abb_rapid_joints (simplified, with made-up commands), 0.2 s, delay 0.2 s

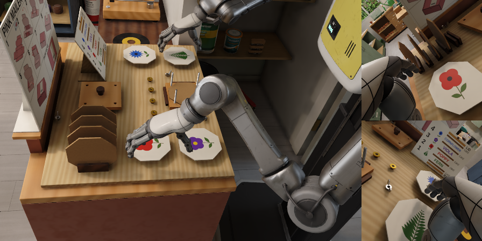R joints -6 64 -25 125 26 -54 44, 479 -396 67, 0 0 -100, 99 12 0, 104, tips 7 -25 126, 25 127 125, 7 128 126, -12 128 122. L joints 15 14 -35 118 -7 -95 46, 549 134 92, 0 0 -100, -99 -11 0, 104, tips 7 26 126, 25 -127 126, 7 -128 125, -11 -129 122. Torso joints 821. Base. Camera 581 695 735, -10 -72 -69, -99 2 11
T_ROB_R: MoveAbsJ [-5.6,64.0,-25.4,125.5,26.1,-53.5,44.2], v10, fine, tool0;
T_ROB_R: g_MoveTo 103.7;
T_ROB_R: Set_thumb [7.0,-25.2,125.9];
T_ROB_R: Set_index [25.0,127.0,125.4];
T_ROB_R: Set_middle [6.5,127.5,126.2];
T_ROB_R: Set_ring [-11.5,128.3,121.6];
T_ROB_L: MoveAbsJ [14.7,14.3,-35.3,118.0,-6.9,-95.1,46.1], v10, fine, tool0;
T_ROB_L: g_MoveTo 103.7;
T_ROB_L: Set_thumb [6.9,25.7,125.9];
T_ROB_L: Set_index [24.9,-127.2,125.7];
T_ROB_L: Set_middle [6.5,-128.0,125.5];
T_ROB_L: Set_ring [-11.4,-128.6,121.5];
Set_torso [821.4];
Set_base [0.0,0.0,0.0];

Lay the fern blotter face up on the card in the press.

T_ROB_R: MoveAbsJ [-5.8,61.2,-26.9,122.5,23.6,-51.8,43.1], v80, fine, tool0;
T_ROB_R: Set_thumb [7.3,-25.2,125.9];
T_ROB_R: Set_index [25.1,127.6,124.7];
T_ROB_R: Set_middle [6.5,127.5,126.4];
T_ROB_R: Set_ring [-11.5,128.8,121.4];
T_ROB_L: Set_thumb [7.0,25.4,126.6];
T_ROB_L: Set_index [24.8,-127.4,125.6];
T_ROB_L: Set_middle [6.5,-128.7,125.3];
T_ROB_L: Set_ring [-11.5,-128.6,121.9];
